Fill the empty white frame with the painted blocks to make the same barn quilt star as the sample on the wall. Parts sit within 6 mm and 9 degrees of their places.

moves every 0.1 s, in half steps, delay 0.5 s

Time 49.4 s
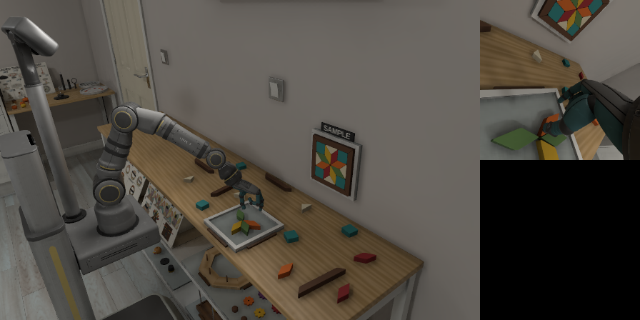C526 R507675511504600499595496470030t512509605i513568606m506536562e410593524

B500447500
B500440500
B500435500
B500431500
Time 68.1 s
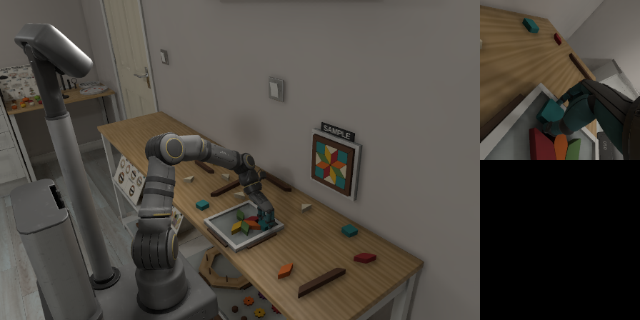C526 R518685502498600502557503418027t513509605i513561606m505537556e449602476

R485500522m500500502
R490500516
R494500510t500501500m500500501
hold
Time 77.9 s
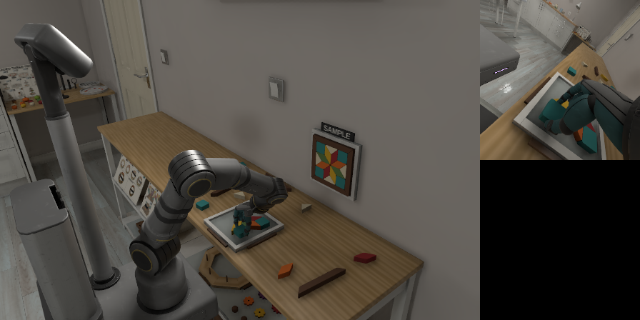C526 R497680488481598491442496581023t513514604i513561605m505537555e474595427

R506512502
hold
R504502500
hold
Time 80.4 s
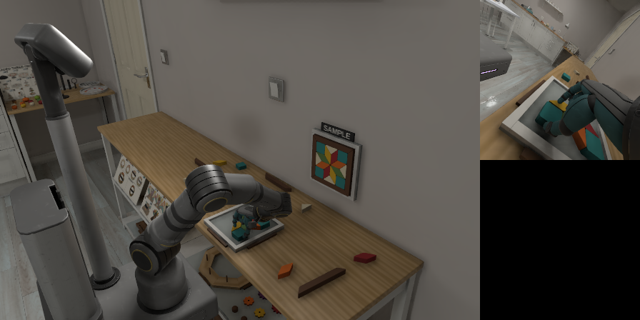C526 R495684493470595506444477579029t513510604i512567605m505537559e484602423

R502496496i500501500
R504492494
R504484494m500500501
R502476498
R502468502500502500500m500500502
R502466510500504498500
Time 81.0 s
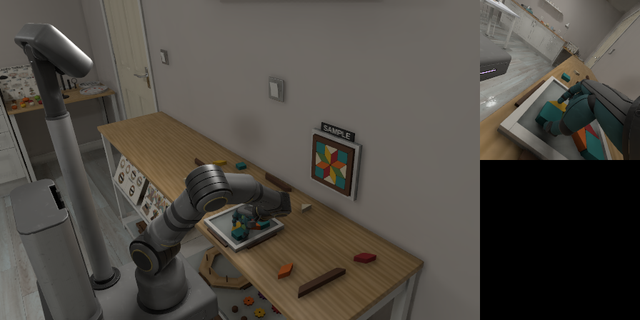C526 R495684493470595506444477579028t513511604i512567605m505537560e484602423

R503472522500510498500
R505482538500518496500
R507492556498526494500
R508496572498534492500
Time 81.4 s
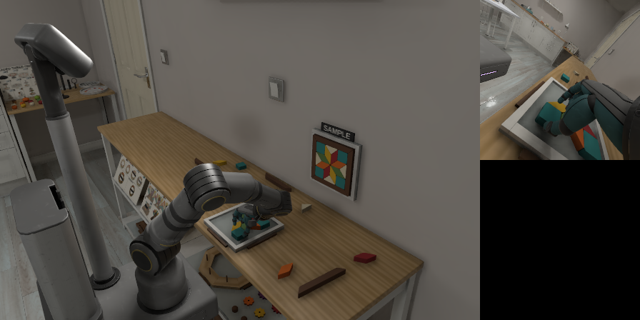C526 R496682492470595506444477579029t513511604i512567605m505537561e482601423

R510498584496540490500
R510500592496544490500
R510500596496546490500
R506500596496546490500
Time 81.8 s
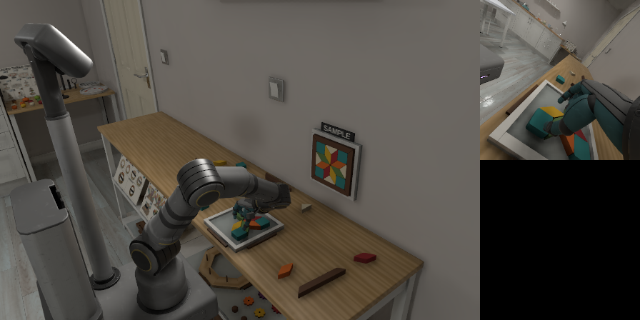C526 R496677495471595508447478582029t513511604i512567605m505537562e479599424

R502498594496546488500
R496498590494546488500
R492500586492546490500
R488500584492546490500
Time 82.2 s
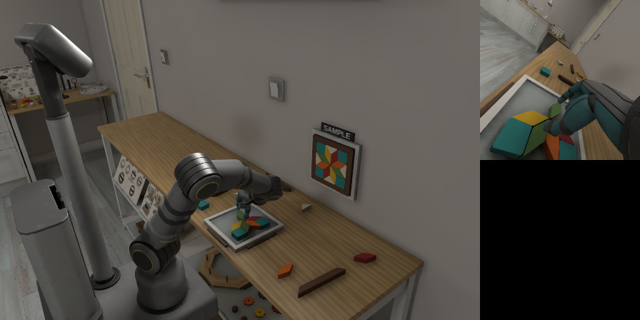C526 R497677509478597511465482592029t513511604i512567605m505537562e477597428

R490500582492546492500
R490500584492546492500
R492498584492546492500
R492498586492546492500
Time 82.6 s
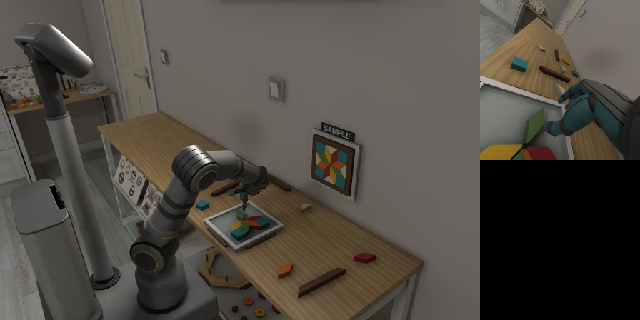C526 R498677524487598512488486598029t513511604i512567605m505537562e475595436

R496496582492544492500
R498496576492540492500
R501504560494530494500
R501514542496522494500
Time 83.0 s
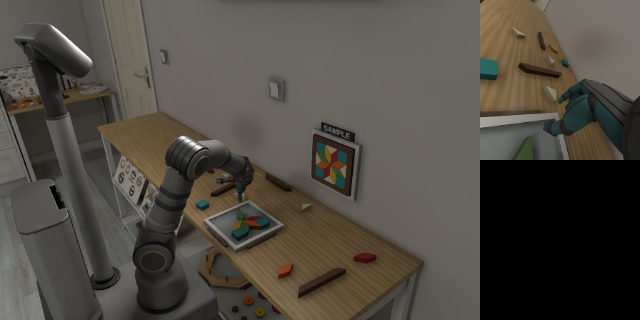C526 R496677538494599509514491599029t513511604i512567605m505537562e469593446

R503520522
R502518510498506498500
R502514502
hold
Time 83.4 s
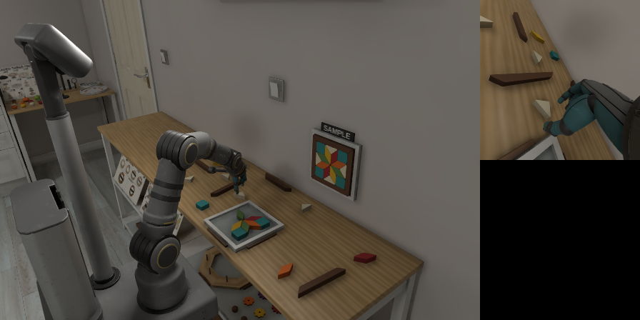C526 R495677552499600505538495593029t513511604i512567605m505537562e460595461

hold
hold
hold
hold
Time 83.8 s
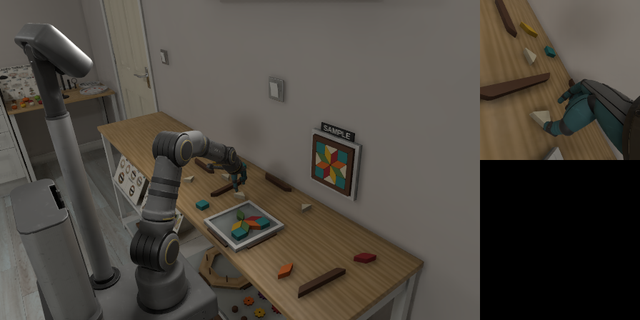C526 R495680557502600503546496589029t513511604i512567605m505537562e456597468

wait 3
R502500498
hold
hold
R502512496t500505500i500495500
R502524496
R502534496502502500500t500505500i500495500
R502532498t500504500i500495500
R502524498t500504500i500494500
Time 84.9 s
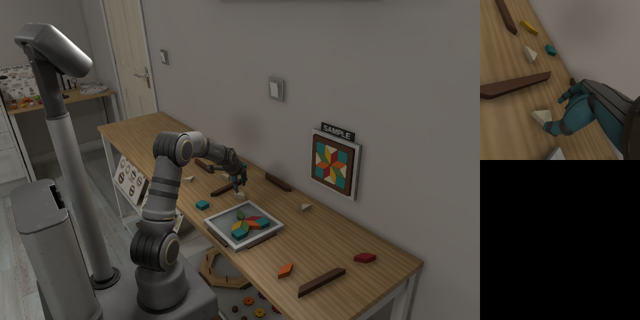C526 R495681557502600503546497588029t513511604i512567605m505537562e456598469

R502516498i500494500
Rt500504500i500494500
Rt500504500i501494500
Rt500504500i501494500
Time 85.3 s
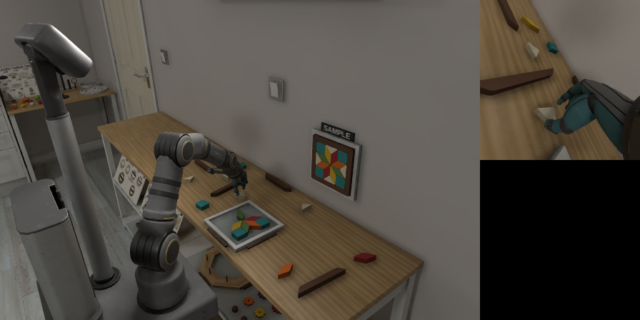C526 R495685557502600503547496588022t513516604i512563605m505537562e456598470

Rt500501500i501497499
Rt500505499i501493498m500500498
Rm500500497
Rt500508498i500493498
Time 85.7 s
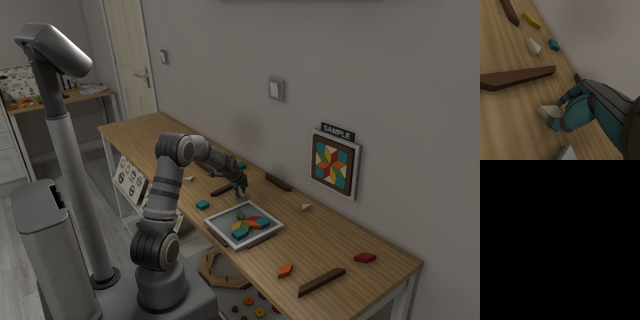C526 R495688557502600504547496588015t513520604i512556606m505537562e457599471

Rm500500497
R500494500t501507499m500500497
R500486500
R502474498500498500500
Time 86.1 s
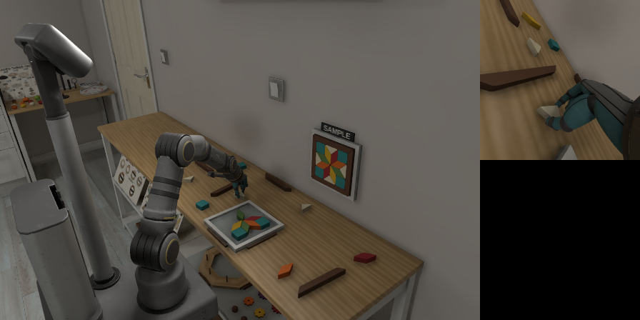C526 R495688557502600504547496588013t513520605i513554605m505537562e457599471

R502466492500496500500m500500498
R504460482500492500500
R507458470500486500500
R511462452498476500500
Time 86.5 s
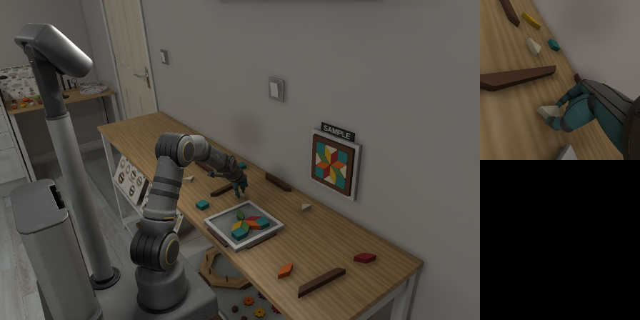C526 R495687557502600504547496588013t513520604i513554605m505537558e457599471

R516468434498466500500
R520478418500458500500
R520486408500452502500
R520492402500450502500e546492413
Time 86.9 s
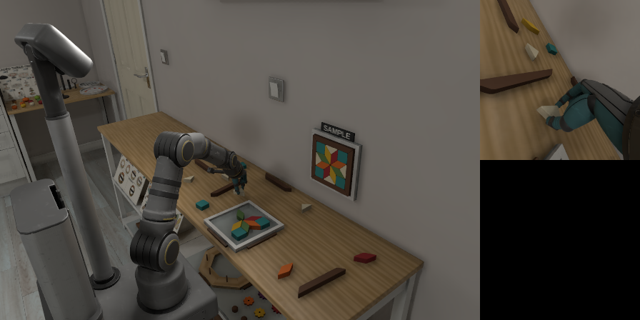C526 R496682555502600504545496589013t513520605i513554605m505537556e457598468

R520496402500448502500e538498419
R522498401502450502500
R520498402502448502500
R520498402502448502500
